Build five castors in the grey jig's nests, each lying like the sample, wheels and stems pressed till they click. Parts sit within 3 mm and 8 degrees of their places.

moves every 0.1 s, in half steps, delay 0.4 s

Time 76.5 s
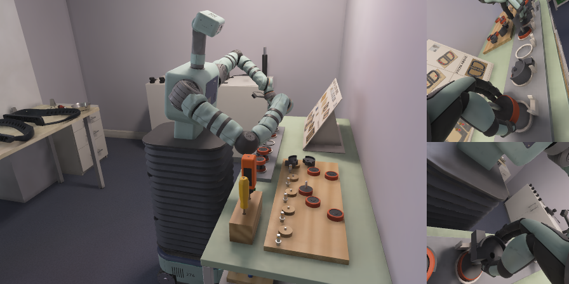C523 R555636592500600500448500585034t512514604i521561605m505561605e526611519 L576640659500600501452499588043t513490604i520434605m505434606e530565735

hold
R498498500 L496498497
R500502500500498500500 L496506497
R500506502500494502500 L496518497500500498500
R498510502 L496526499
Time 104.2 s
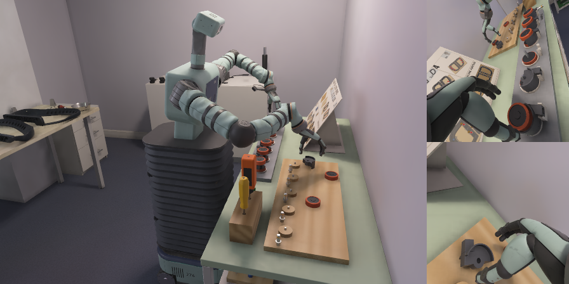C523 R597639548500600500597500477067t512499605i520579606m506578606e521594500 L577629658500600499452501588066t513500605i520422606m505421606e526565736

Rt500510500i500489500m500494500
Rt500508500i500495500m500494500
Rt500499500i500499500m500497499
Rt501506499i500496499m500494498
Rt501515497i499492498m500491497
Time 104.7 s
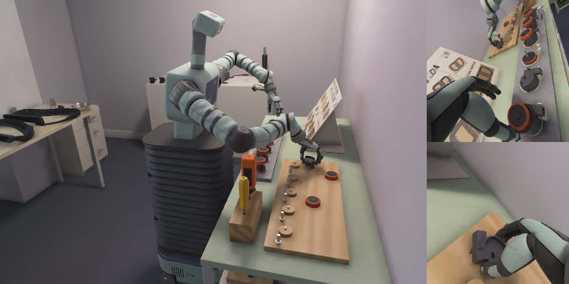C523 R596649548501600499597499478039t513513605i520565606m505563606e519600501 L577629658500600499452501588066t513500605i520422606m505421606e526565736

Rt501521495i499490497m500490496
R496490499i499491498
R496478499t501522495i499489498m499488497e505484497
R498454500
R497432504500496500500
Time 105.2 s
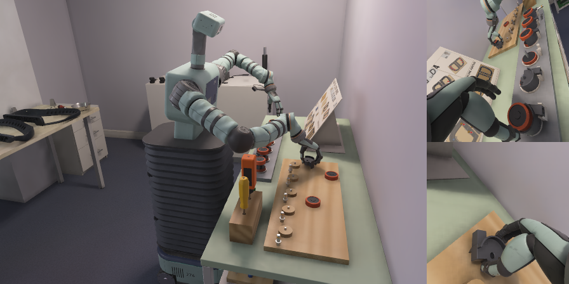C523 R596649548501600499597499478035t513513605i520562605m505561605e519600501 L577629658500600499452501588066t513500605i520422606m505421606e526565736

R489430514500484500500
R482436529500470500500
R475456544500454500500
R469472553500444502500
R466480554500442502500
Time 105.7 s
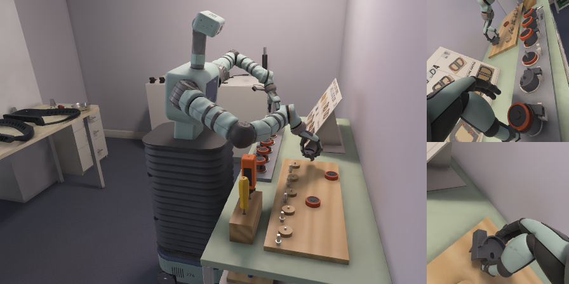C523 R596638549501600499598499481034t513514605i520561605m505560606e521595500 L577629658500600499452501588066t513500605i520422606m505421606e526565736

R468484557502442500500
R468490557502440500500
R466494556502440500500
R468494557502440500500
R468496557500440500500
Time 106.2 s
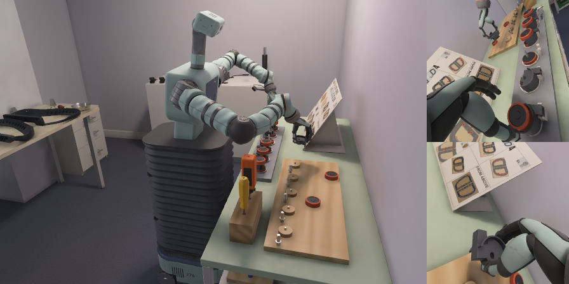C523 R589629562501600498596500527034t513514605i520561605m505560606e520590498 L577629658500600499452501588066t513500605i520422606m505421606e526565736

R468498557500440502500
R467498559502440502500
R466498556502442500500
R466498554500442500500
R468498555500440500500
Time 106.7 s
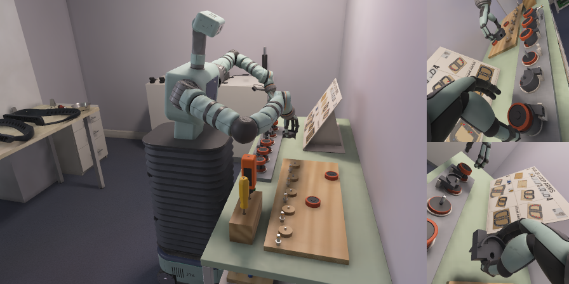C523 R580628578501600499566500575034t513514605i520561605m505560606e523591500 L577629658500600499452501588066t513500605i520422606m505421606e526565736

R468500557502440500500
R466504556502442500500
R466508556500442500500
R468512557500440500500
R468514555500442500500
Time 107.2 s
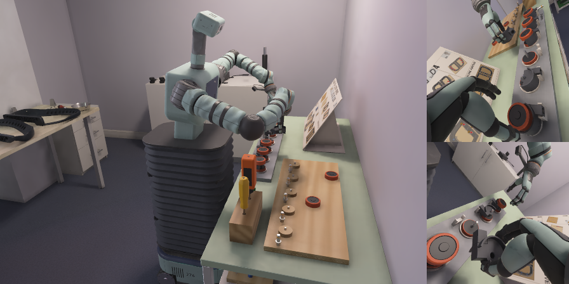C523 R572628594500600500515500599034t513514605i520561605m505560606e530592510 L577629658500600499452501588066t513500605i520422606m505421606e526565736

R472518545500452500500
R479520534500462500500
R486518519500478500500
R492514507500492498500
R496506499
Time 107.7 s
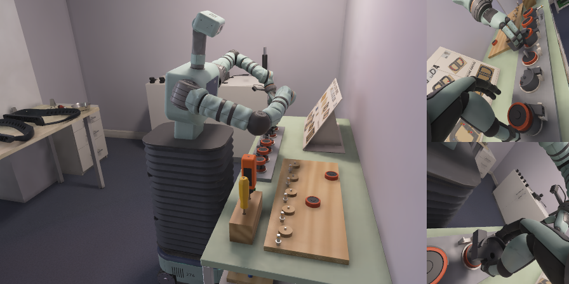C523 R564632610500600500461500592034t513514605i520561605m505560606e538595526 L577629658500600499452501588066t513500605i520422606m505421606e526565736

hold
hold
hold
R498500502500490500500
R498506502498482498500
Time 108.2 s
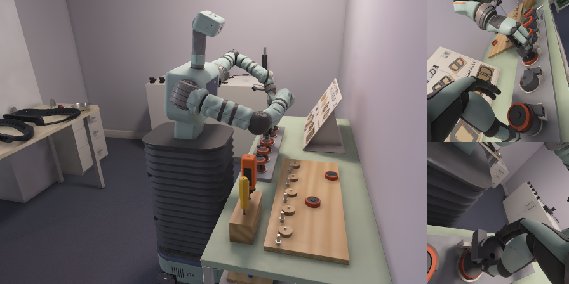C523 R562636614500600500448500585034t513514605i520561605m505560606e539597534 L577629658500600499452501588066t513500605i520422606m505421606e526565736

R498510502498488498500
R496512499
R496514497
R496518497
R498518500 L496496499
R498518500t500522495m501489496
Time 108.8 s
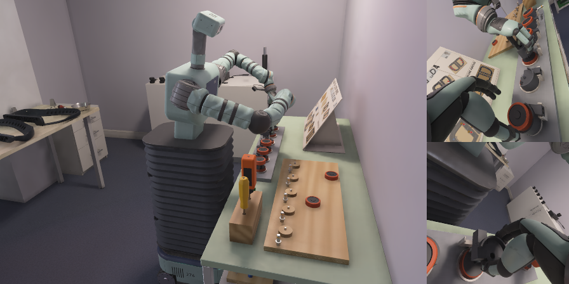C523 R562638615501600500441501581034t513514605i520561605m505560606e539597536 L577629658500600499452501588066t513500605i520422606m505421606e526565736

R498516500
R498512500
R496506497
hold
hold
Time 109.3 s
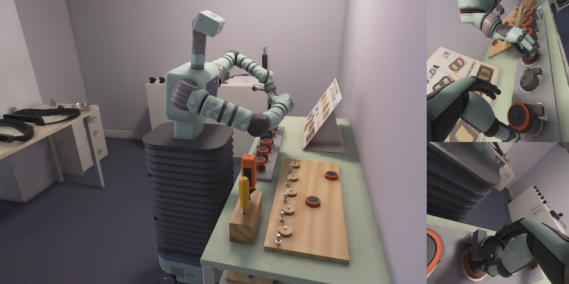C523 R562644615501600499441501581034t513514605i520561605m505560606e538601537 L577629658500600499452501588066t513500605i520422606m505421606e526565736

R499504494t501516497i499492499m499491498
R497508493t500506499i500497499m500497499
R497504493t500499500i500501500m500501500
Rt500499500i500501500m501501500
Rt500498500i500501500m501501500
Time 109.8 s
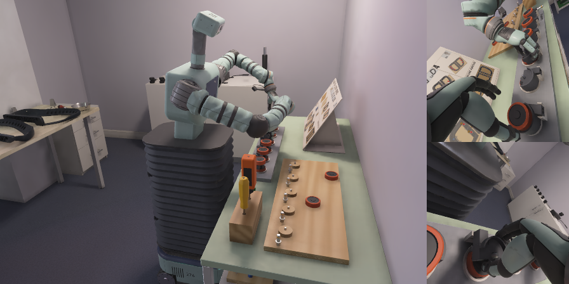C523 R562645615501600499441501581034t512514604i520561605m506561606e538602537 L577629658500600499452501588066t513500605i520422606m505421606e526565736

R498496498t500498500i500502500m500502500
R498486498t500495500i500506500m500507500
R499472496t500491500i500511500m499513499 L498494500
R505452485500504500500t500487500i500515500m500516499 L498490500
R515436468500512500500t501488500i500513500m500513499 L500488498
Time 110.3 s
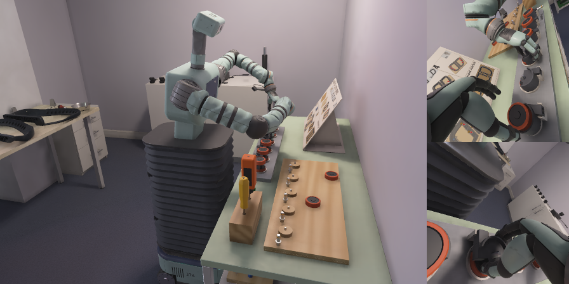C523 R562647614501600499441501581039t512512604i520563606m506563606e537603537 L577629658500600499452501588066t513500605i520422606m505421606e526565736

R531444437500522500500 L502486498
R547460410502532500500 L502484498
R555472395502538500500 L503480496
R555480391500540500500 L505478495
R558488389500542500500 L507476497502500500500
